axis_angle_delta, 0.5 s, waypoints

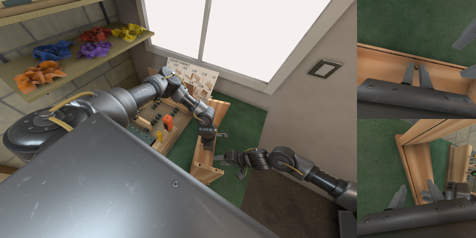R 392 -44 78, -17 60 -78, -23 75 62, 54. L 452 25 42, 9 -29 -95, -96 -29 0, 15. Base. Head 34 55. Camera 110 40 761, 47 32 -82, 56 -83 0

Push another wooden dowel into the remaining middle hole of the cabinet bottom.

right position: 0.0 0.0 0.0
left position: 0.0 0.0 0.8; gripper: 1.3
base: 0.0 0.0 0.0
